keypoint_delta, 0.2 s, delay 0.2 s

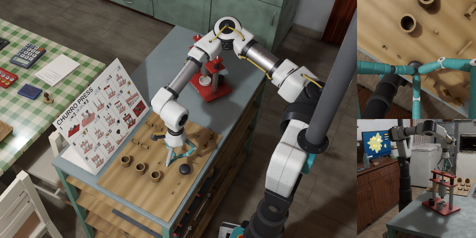R -14 1362 864, 0 100 -1, 40 1 92, 9, tips 0 -11 167, 10 5 168, -10 6 168. Base. Camera 1461, 0 78 62, 100 0 0

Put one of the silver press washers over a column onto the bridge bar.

R522459612504500511497500494t500504498i495497497m506496497 B500500500
